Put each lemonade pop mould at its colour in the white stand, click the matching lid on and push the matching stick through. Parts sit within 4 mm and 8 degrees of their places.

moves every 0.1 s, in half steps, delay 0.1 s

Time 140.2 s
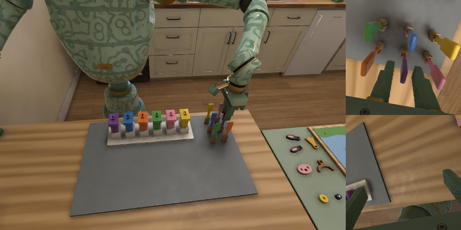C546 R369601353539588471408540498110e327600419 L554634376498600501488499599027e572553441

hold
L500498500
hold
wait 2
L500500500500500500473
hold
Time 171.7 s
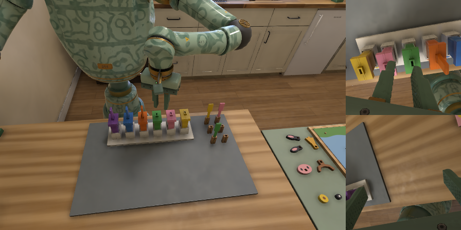C546 R369601353539588471408540498110e327600419 L501616368499600501409499541027e560569414

L616500485500578500500
L618500485497578499500
L614508486497578499500
L606526488499572498500
L587538489499560498500
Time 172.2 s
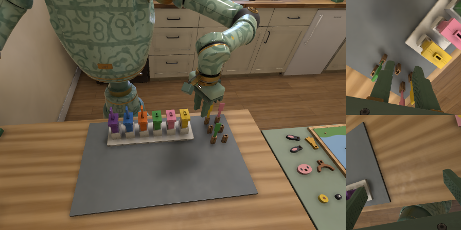C546 R369601353539588471408540498110e327600419 L533617363499600500460500592027e567565428

L560536493500542500500
L532524494500524500500
L513512499
L502504499499502498500
L500500500
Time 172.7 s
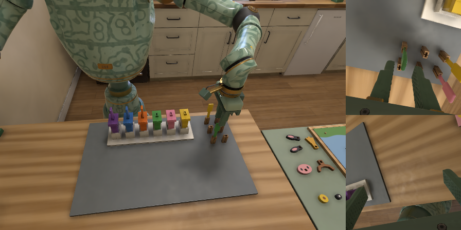C546 R369601353539588471408540498110e327600419 L545624362499600500486499599027e568566430

hold
L498502501
L498510501500502500500
L499520503
L499536503503500501500
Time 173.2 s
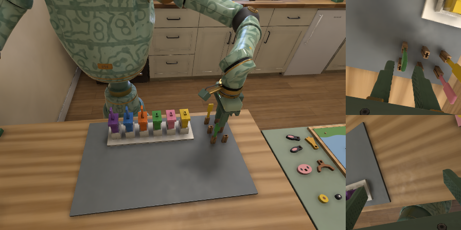C546 R369601353539588471408540498110e327600419 L545626361500600500487500599027e567567430

L498542501
L500532500
L501518502
L501508502
hold
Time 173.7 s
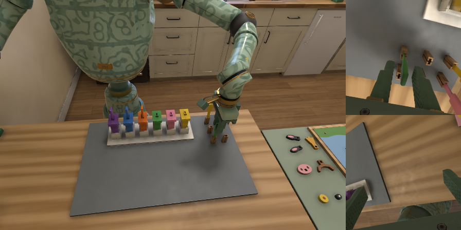C546 R369601353539588471408540498110e327600419 L545634362499600502487498599027e566571430

hold
L500500500500500500473
hold
hold
L500498500
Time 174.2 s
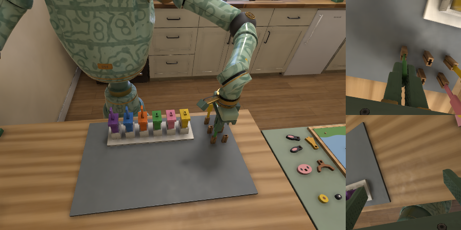C546 R369601353539588471408540498110e327600419 L545634362499600502487498599006e566571430

hold
L500488500
L500472500
L500446500
L498420501
L490404502500492500500
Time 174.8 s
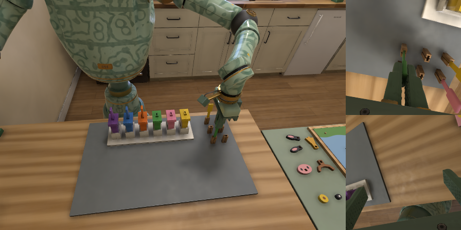C546 R369601353539588471408540498110e327600419 L545626362500600502487498599006e568566430

L478398505500482500500
L458416508500466500500
L435442511501446502500
L418468517501432502500
L410488518500426500500
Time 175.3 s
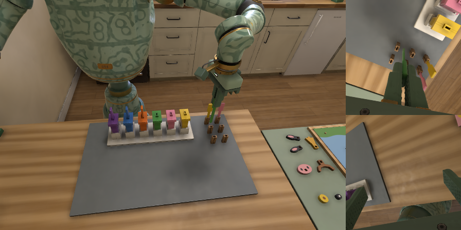C546 R369601353539588471408540498110e327600419 L534604364500600500456499590006e568559426

L405498518500422500500
L403500519501420502500
L405500518501422502500
L405498518500422500500
L410498518500426500500
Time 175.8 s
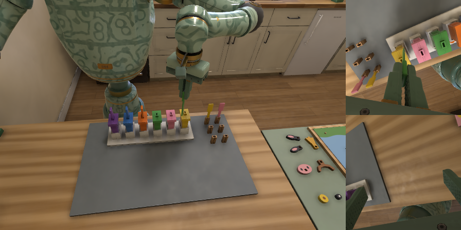C546 R369601353539588471408540498110e327599419 L508603369500600500407500536006e562560414

L418500517501432502500
L438500514501448502500e471502460
L460500509500466500500
L482504504500482500500
L495508502
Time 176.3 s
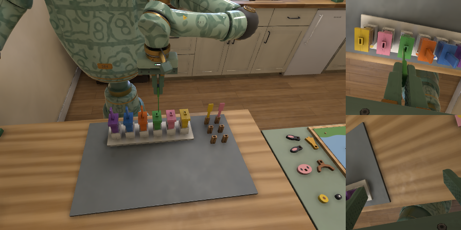C546 R369601353539588471408540498110e327599419 L491604373500600500401500489006e556559404

L499508503
hold
hold
hold
L500502500
L500506500
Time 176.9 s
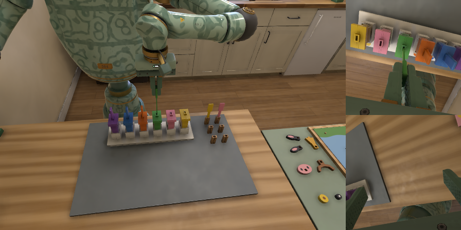C546 R369601353539588471408540498110e327599419 L491605373500600500401500488006e556560404

L500510500
L501510502
L501510502
L501510502
L500508500
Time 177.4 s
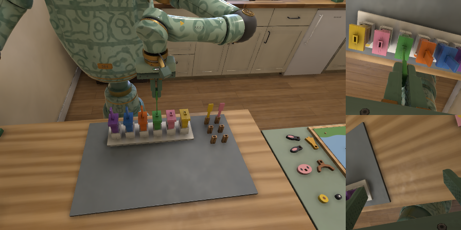C546 R369601353539588471408540498110e327599419 L491608373500600500401500488006e556562405

hold
hold
hold
L501516502
L501536502
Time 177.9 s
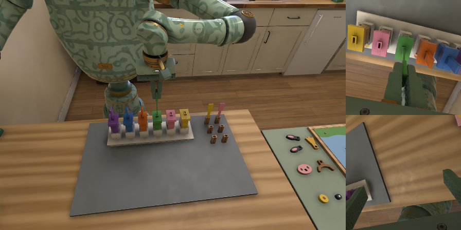C546 R369601353539588471408540498110e327599419 L491610373500600500401500488006e556563405

L500554500
L500562500
L499554503
L499542503
L501526502
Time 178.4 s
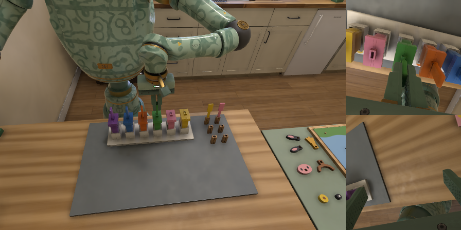C546 R369601353539588471408540498110e327599419 L491625373500600500401500487006e555571408

L501514502e498514505
L500504500e497510503
hold
hold
hold
L500500500
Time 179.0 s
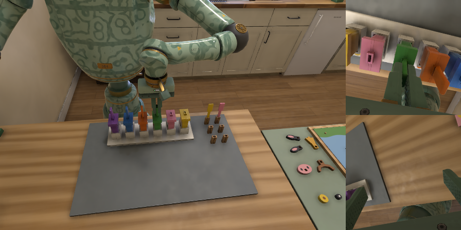C546 R369601353539588471408540498110e327599419 L491626373500600500401500488006e554573408

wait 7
L500500500500500500514
hold
hold
hold
L501496502
L501486502
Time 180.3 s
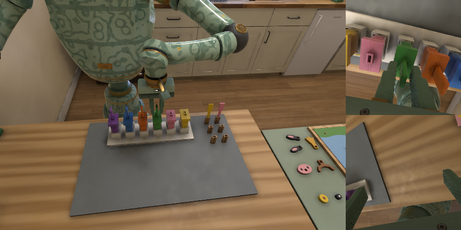C546 R369601353539588471408540498110e327599419 L491626373500600500401500488020e554573408

L500472500
L500456500
L503452501500498500500
L513468505500490500500
L530486508500478500503
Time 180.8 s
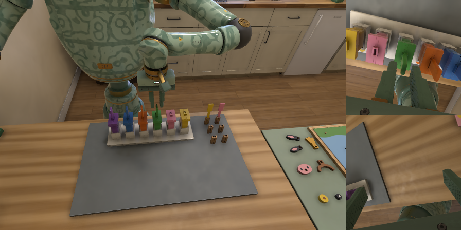C546 R369601353539588471408540498110e327599419 L491616373500600500401500486020e556567407

L557496514500458500500
L581500521502440499503
L597500527502430499500
L605500530500424500500
L609500528500420500500
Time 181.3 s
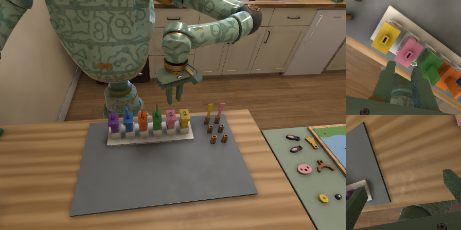C546 R369601353539588471408540498110e327599419 L511616378500600500420500440025e569558427

L608498526500420500500
L606500527499422498500
L604506528501424497503
L600522528502428499500
L588534524500436500500
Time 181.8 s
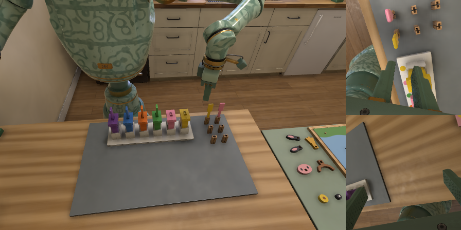C546 R369601353539588471408540498110e327599419 L541617385500600500483500401025e574545449

L562534516499456498500
L536526508499476498500
L515514504499490498500
L503504503500496500500
hold
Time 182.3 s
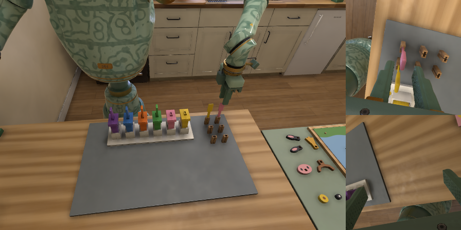C546 R369601353539588471408540498110e327599419 L553624388500600500513500401028e574542452

hold
hold
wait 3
L497500499
hold
hold
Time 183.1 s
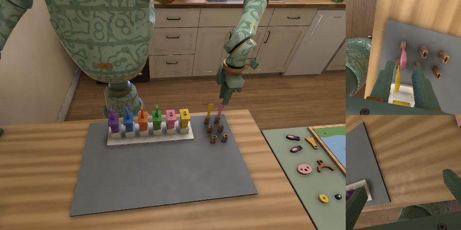C546 R369601353539588471408540498110e327599419 L552624388500600500514500401028e574543452

hold
L501506502
L501518502501502502500
L501532502
L501542502
L501536502
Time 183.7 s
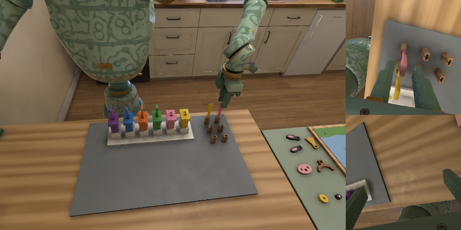C546 R369601353539588471408540498110e327599419 L553632388499600501513501401028e574545450

L500522500
L500510500
hold
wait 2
L500498500502500499473
hold
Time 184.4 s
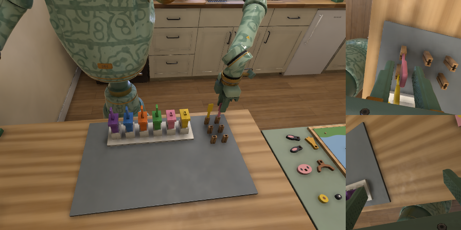C546 R369601353539588471408540498110e327599419 L553634388499600501513501401027e574546449

L500500500
hold
L500492500
L500480500
L500456500
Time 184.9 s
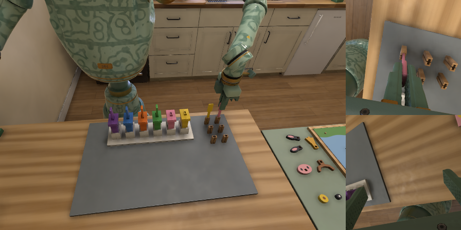C546 R369601353539588471408540498110e327599419 L553632388499600502513502401006e574545449

L500428500
L500406500
L500394500
L495400498501506502500
L486420498501514502500
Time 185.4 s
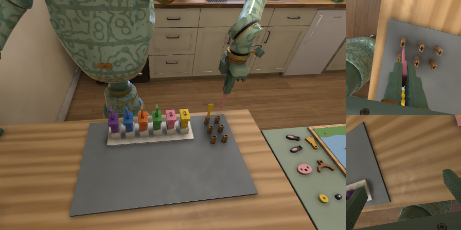C546 R369601353539588471408540498110e327599419 L552608388499600501511501401006e573539456

L470446492500528500500
L450474485500546500500
L434492479500560500500
L424498477501568502500
L418500478501574502500
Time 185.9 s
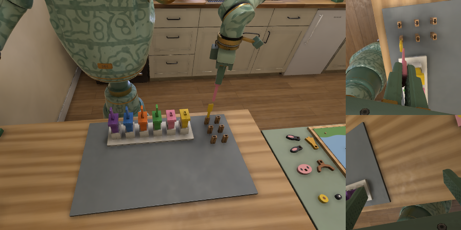C546 R369601353539588471408540498110e327599419 L536600383500600501459501409006e573544447

L418500478498574501500
L418500478498574501500e484538424
L420500477500572500500
L421498476501572502500
L422500478499570503500
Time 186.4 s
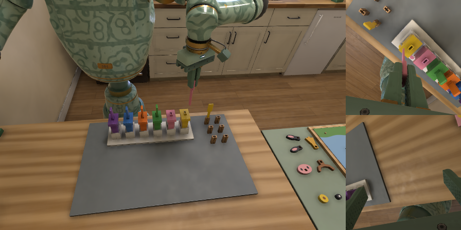C546 R369601353539588471408540498110e327599419 L516600377500600501412501452006e568555426

L433502482499560503500
L449508488500546500500
L468516492500528500500
L486522498498512501500
L497520499
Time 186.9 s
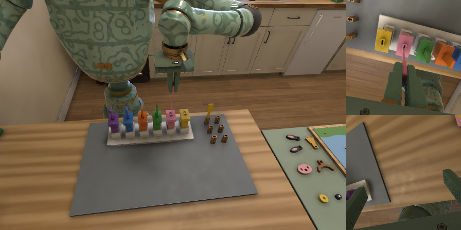C546 R369601353539588471408540498110e327599419 L504604374500600500401500487006e562562415

L501508502500500500500
hold
hold
hold
L501502502
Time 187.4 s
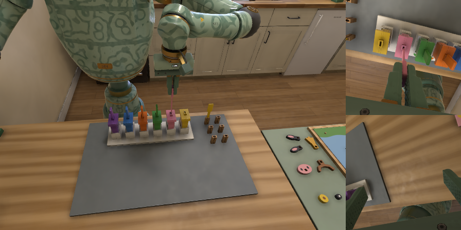C546 R369601353539588471408540498110e327599419 L504605374500600500401500487006e562562415

L501506502
L498508501
L498510501
L500510500
L501510502
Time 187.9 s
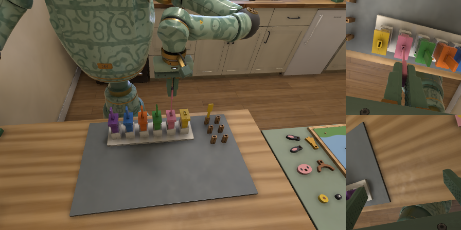C546 R369601353539588471408540498110e327599419 L503607374500600501401500487006e562564415

L501510502
hold
hold
L500516500
L500536500
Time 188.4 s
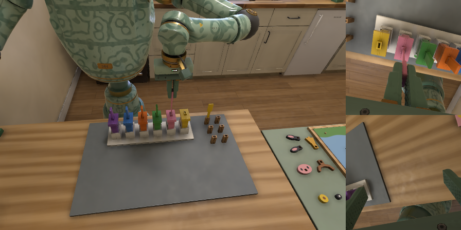C546 R369601353539588471408540498110e327599419 L503611374500600501401500487006e562565416

L501552502
L501562502
L500554500e492534512
L498540501
L499526503
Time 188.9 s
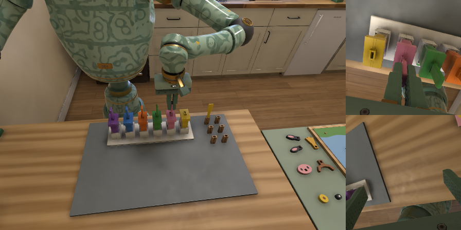C546 R369601353539588471408540498110e327599419 L503624374500600501401500487006e561573419

L501514502
hold
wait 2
L500500500
hold
hold
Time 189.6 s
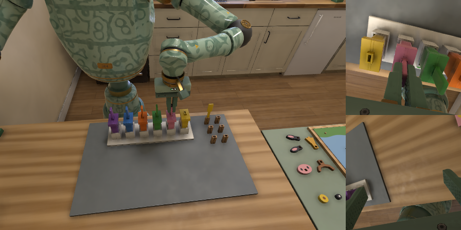C546 R369601353539588471408540498110e327599419 L503626374500600500401500487006e560574419

hold
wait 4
L500500500500500500514
hold
hold
hold
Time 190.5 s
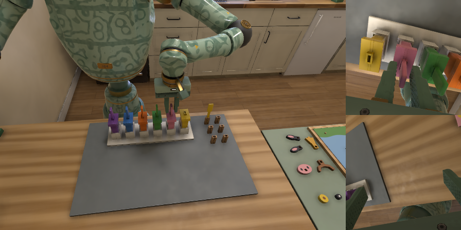C546 R369601353539588471408540498110e327599419 L503626374500600500401500487020e560574419

L501496502
L501486502
L500472500
L500458500
L501452502500502500500
L508468503500510500500
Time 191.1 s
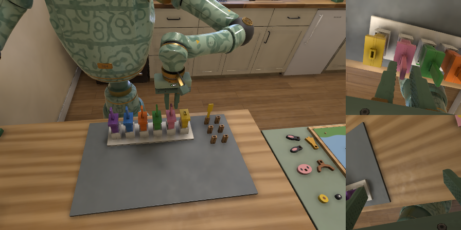C546 R369601353539588471408540498110e327599419 L504619374500600500401500487020e562569418

L518486505500524500503
L534496513500542500500
L549500517500558500500
L560500521500570500500
L564500522500576500504
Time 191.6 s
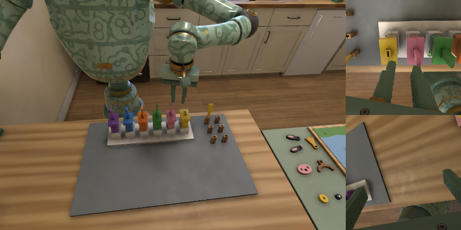C546 R369601353539588471408540498110e327599419 L512616377500600500403500524023e567564428

L564500522500578500500
L564500522500578500500
L567500523500580500500
L564506522500578500500
L562520521500574500500
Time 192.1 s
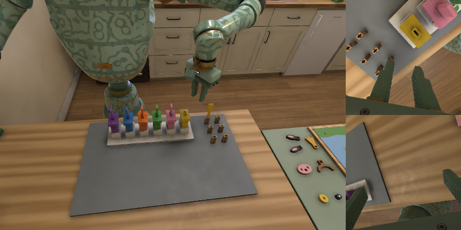C546 R369601353539588471408540498110e327599419 L530616383499600500445500583027e573551443

L554534518500564500500
L539534513500546500500
L523528507499528498500
L509514505499514498500
hold
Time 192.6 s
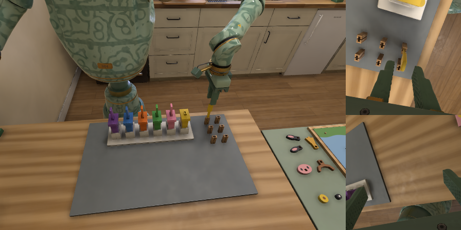C546 R369601353539588471408540498110e327599419 L541624386500600500486500599027e573546447

hold
L500500500
L500504500
L501520502503500501500
L503536501
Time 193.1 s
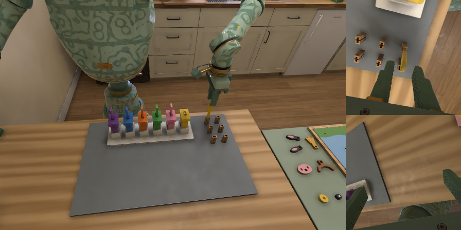C546 R369601353539588471408540498110e327599419 L541626387500600501487499599027e573547447

L503544501502500499500
L501542502
L498522501500500500500
hold
hold
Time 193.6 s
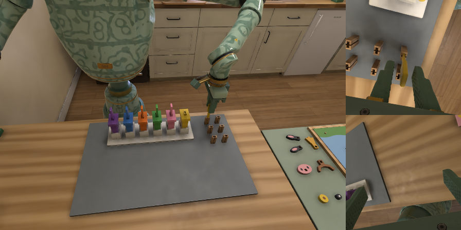C546 R369601353539588471408540498110e327599419 L541634387500600502487498599027e573551445

L500500500500500500473
hold
hold
hold
L500496500
L500484500
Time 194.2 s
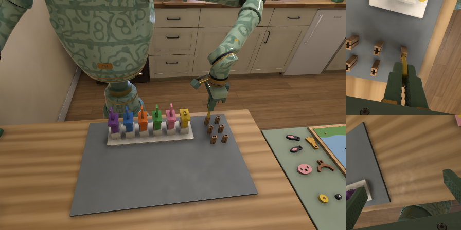C546 R369601353539588471408540498110e327599419 L541634387499600502487498599006e573551445

L500466500
L500438500
L500412500500498500500
L495398498500490500500
L487396495500478500500
